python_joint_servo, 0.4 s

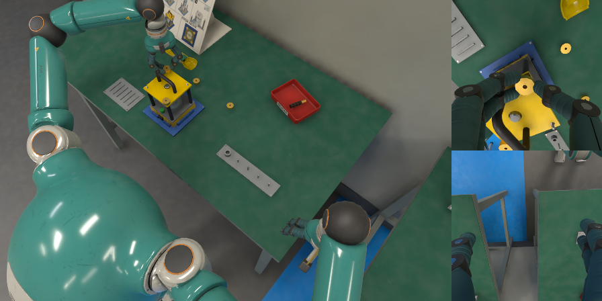R joints 115 127 -55 119 122 -108 -62, 322 -427 203, 1 1 -100, 0 100 1, 126, tips 0 -75 146, 12 74 147, -12 74 147. L joints 134 81 -82 99 -69 98 16, 515 256 152, 0 -1 -100, 84 -55 0, 15, tips 0 16 144, 12 -15 146, -12 -16 146. Torso joints 322. Base. Camera 98 -376 968, 33 31 -89, 65 -76 -2
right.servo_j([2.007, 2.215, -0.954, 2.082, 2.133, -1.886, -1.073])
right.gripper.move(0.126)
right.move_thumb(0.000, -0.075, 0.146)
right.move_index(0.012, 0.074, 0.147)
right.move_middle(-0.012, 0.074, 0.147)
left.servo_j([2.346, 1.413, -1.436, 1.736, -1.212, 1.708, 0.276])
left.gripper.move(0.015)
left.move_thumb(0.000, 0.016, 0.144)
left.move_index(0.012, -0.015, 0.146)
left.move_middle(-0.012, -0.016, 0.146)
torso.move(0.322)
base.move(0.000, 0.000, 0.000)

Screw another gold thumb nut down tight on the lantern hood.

right.servo_j([2.007, 2.216, -0.954, 2.082, 2.133, -1.886, -1.074])
left.servo_j([2.310, 1.407, -1.379, 1.745, -1.229, 1.733, -0.569])
left.gripper.move(0.000)
left.move_thumb(0.000, -0.003, 0.136)
left.move_index(0.012, -0.001, 0.140)
left.move_middle(-0.012, -0.002, 0.141)
